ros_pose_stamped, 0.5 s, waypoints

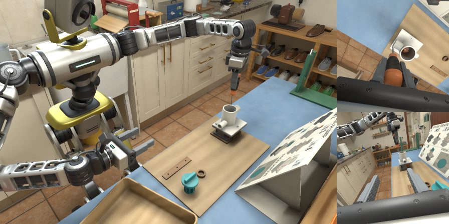R 422 -3 989, 0 100 -6, 100 0 1, 65. L 464 426 1027, 0 1 -100, 35 -94 -1, 29. Base. Camera 881 -318 1494, -59 55 -60, 69 73 -1
right_pose: {position: {x: 0.4221, y: -0.0034, z: 0.9890}, orientation: {x: -0.514, y: -0.516, z: -0.486, w: 0.483}}
right_gripper: {position: 0.0653}
left_pose: {position: {x: 0.4640, y: 0.4264, z: 1.0274}, orientation: {x: -0.984, y: -0.176, z: -0.002, w: 0.003}}
left_gripper: {position: 0.0288}
base: {forward: 0.0000, left: 0.0000, turn_left: 0.000}

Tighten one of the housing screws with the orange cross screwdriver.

right_pose: {position: {x: 0.4224, y: -0.0033, z: 0.9890}, orientation: {x: -0.514, y: -0.516, z: -0.486, w: 0.483}}
left_pose: {position: {x: 0.4642, y: 0.4266, z: 1.0264}, orientation: {x: -0.989, y: -0.149, z: -0.001, w: 0.002}}
left_gripper: {position: 0.0189}
